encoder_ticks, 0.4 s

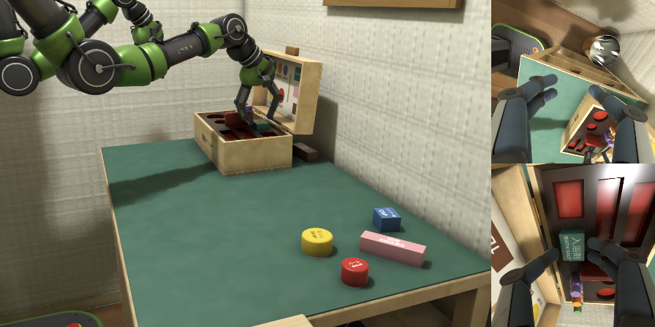R joints -21 27 77 -12 -60 -156, 686 -6 113, 10 10 -99, -100 0 -10, 41, tips 0 -30 145, 12 29 146, -12 29 146. L joints 8 -2 133 -6 -91 -173, 458 282 192, 0 -1 -100, 96 29 0, 45, tips 0 32 145, 12 -31 146, -12 -31 146. Torso joints 634. Base. Camera 263 -1071 397, 32 88 -34, 94 -34 0
1813,2360,2924,1910,1366,276,41,0,-30,145,12,29,146,-12,29,146,2135,2028,3559,1982,1011,84,45,0,32,145,12,-31,146,-12,-31,146,634,0,0,2048

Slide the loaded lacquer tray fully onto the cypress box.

1800,2363,2966,1872,1312,311,41,0,-30,145,12,29,146,-12,29,146,2135,2028,3559,1982,1011,84,45,0,32,145,12,-31,146,-12,-31,146,634,0,0,2048
